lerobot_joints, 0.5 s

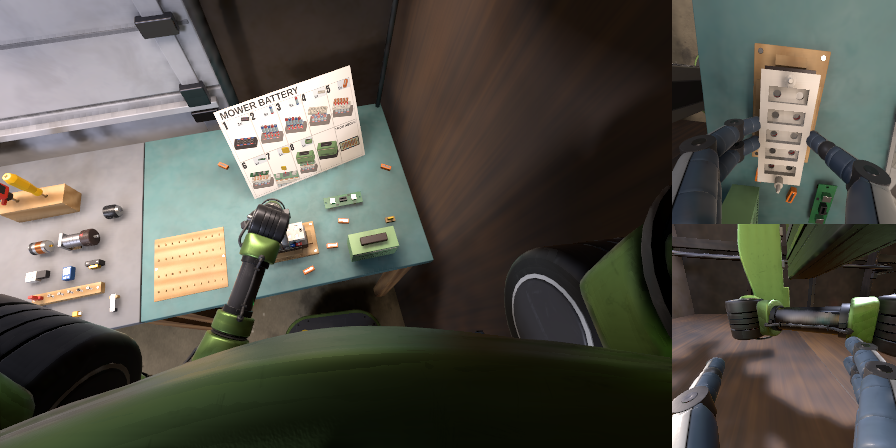R joints 0 -60 99 2 109 0, -1 -227 1275, -13 -2 99, -99 3 -13, 126, tips 0 -75 146, 12 74 147, -12 74 147. L joints -23 -14 110 -20 -63 -147, 408 115 953, -3 0 -100, 99 11 -3, 46, tips 0 32 145, 12 -31 147, -12 -32 146. Torso joints 814. Base. Head -7 68. Camera 86 -7 1794, 37 -4 -93, -12 -99 0
{"right_j1.pos": 0.0, "right_j2.pos": -59.9, "right_j3.pos": 98.6, "right_j4.pos": 1.9, "right_j5.pos": 108.9, "right_j6.pos": 0.2, "right_grip.pos": 100, "right_thumb_x.pos": 0.0, "right_thumb_y.pos": -74.9, "right_thumb_z.pos": 145.6, "right_index_x.pos": 11.5, "right_index_y.pos": 73.7, "right_index_z.pos": 146.7, "right_middle_x.pos": -11.5, "right_middle_y.pos": 73.7, "right_middle_z.pos": 146.7, "left_j1.pos": -23.0, "left_j2.pos": -14.2, "left_j3.pos": 109.8, "left_j4.pos": -19.9, "left_j5.pos": -62.7, "left_j6.pos": -147.1, "left_grip.pos": 36, "left_thumb_x.pos": 0.0, "left_thumb_y.pos": 31.6, "left_thumb_z.pos": 144.8, "left_index_x.pos": 11.5, "left_index_y.pos": -31.4, "left_index_z.pos": 146.5, "left_middle_x.pos": -11.5, "left_middle_y.pos": -31.6, "left_middle_z.pos": 146.4, "t1.pos": 813.6, "forward.pos": 0.0, "left.pos": 0.0, "turn_left.pos": 0.0, "pan.pos": -6.9, "tilt.pos": 68.2}

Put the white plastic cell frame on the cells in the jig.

{"right_j1.pos": 0.0, "right_j2.pos": -59.9, "right_j3.pos": 98.6, "right_j4.pos": 1.9, "right_j5.pos": 108.9, "right_j6.pos": 0.2, "right_grip.pos": 100, "right_thumb_x.pos": 0.0, "right_thumb_y.pos": -74.8, "right_thumb_z.pos": 145.6, "right_index_x.pos": 11.5, "right_index_y.pos": 73.6, "right_index_z.pos": 146.8, "right_middle_x.pos": -11.5, "right_middle_y.pos": 73.6, "right_middle_z.pos": 146.8, "left_j1.pos": -23.1, "left_j2.pos": -14.3, "left_j3.pos": 109.4, "left_j4.pos": -20.0, "left_j5.pos": -62.3, "left_j6.pos": -146.9, "left_grip.pos": 42, "left_thumb_x.pos": 0.0, "left_thumb_y.pos": 35.9, "left_thumb_z.pos": 145.1, "left_index_x.pos": 11.5, "left_index_y.pos": -35.9, "left_index_z.pos": 146.6, "left_middle_x.pos": -11.5, "left_middle_y.pos": -36.0, "left_middle_z.pos": 146.5, "t1.pos": 813.6, "forward.pos": 0.0, "left.pos": 0.0, "turn_left.pos": 0.0, "pan.pos": -7.0, "tilt.pos": 68.2}
